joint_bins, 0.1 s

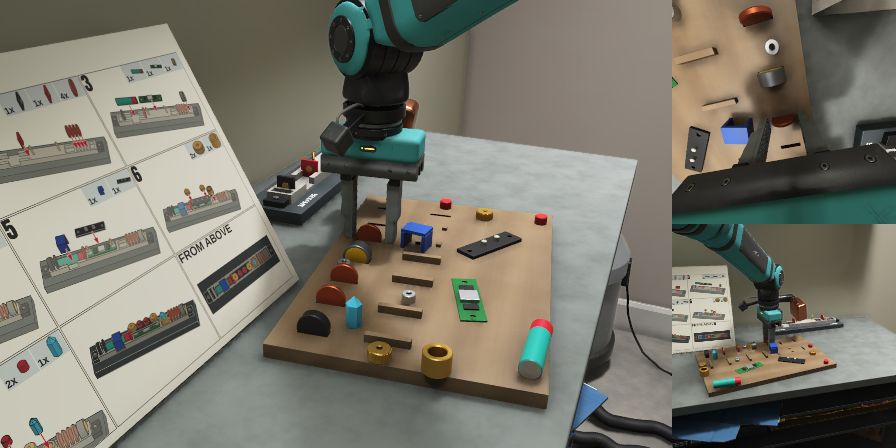R joints 19 7 110 0 63 48, 658 -200 28, 0 0 -100, 92 39 0, 38. Camera 218 395 358, 58 -71 -40, -77 -64 1

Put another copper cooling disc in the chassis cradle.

128 128 128 128 128 128 54
